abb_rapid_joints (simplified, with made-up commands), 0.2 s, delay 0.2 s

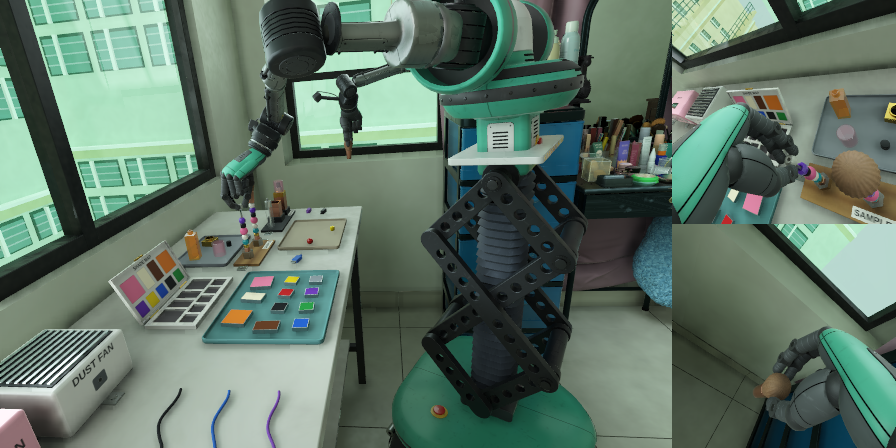R joints 96 35 -104 87 57 -92 114, 576 -223 207, 0 -2 -100, 50 -86 2, 26, tips 15 25 124, 24 66 125, 7 66 125, -10 43 56, -22 42 51. L joints 103 60 -123 104 -130 80 -53, 504 372 154, 10 1 -99, -35 -94 -4, 7, tips 14 -35 125, 25 -57 127, 6 -57 125, -10 -41 60, -21 -40 55. Torso joints 301. Base. Camera -242 971 414, 57 -75 -34, -81 -58 -8
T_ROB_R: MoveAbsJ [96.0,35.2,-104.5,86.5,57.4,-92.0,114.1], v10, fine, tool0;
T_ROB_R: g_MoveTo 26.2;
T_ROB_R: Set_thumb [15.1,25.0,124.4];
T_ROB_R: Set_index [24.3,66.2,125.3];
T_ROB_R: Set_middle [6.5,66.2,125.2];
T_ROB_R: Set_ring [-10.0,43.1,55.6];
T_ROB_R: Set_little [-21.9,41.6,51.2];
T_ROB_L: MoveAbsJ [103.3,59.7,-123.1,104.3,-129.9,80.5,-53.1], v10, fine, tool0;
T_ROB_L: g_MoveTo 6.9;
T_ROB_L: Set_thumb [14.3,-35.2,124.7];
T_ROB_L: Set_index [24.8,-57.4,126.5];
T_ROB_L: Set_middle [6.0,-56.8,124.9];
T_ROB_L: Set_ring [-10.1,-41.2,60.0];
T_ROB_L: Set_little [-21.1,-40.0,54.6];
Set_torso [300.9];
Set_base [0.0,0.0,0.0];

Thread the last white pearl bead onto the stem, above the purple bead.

T_ROB_R: g_MoveTo 11.7;
T_ROB_R: Set_thumb [15.6,36.1,122.2];
T_ROB_R: Set_index [22.8,61.8,124.1];
T_ROB_R: Set_middle [6.3,60.8,123.5];
T_ROB_R: Set_ring [-10.2,43.4,55.4];
T_ROB_R: Set_little [-21.5,41.6,51.2];
T_ROB_L: MoveAbsJ [102.1,59.0,-123.5,103.5,-130.5,79.5,-52.1], v40, fine, tool0;
T_ROB_L: g_MoveTo 0.0;
T_ROB_L: Set_thumb [16.5,-41.3,123.1];
T_ROB_L: Set_index [23.3,-51.5,124.6];
T_ROB_L: Set_middle [6.0,-55.7,123.9];
T_ROB_L: Set_ring [-10.5,-41.4,58.9];
T_ROB_L: Set_little [-20.6,-40.0,54.9];
Set_base [-0.1,0.0,0.0];
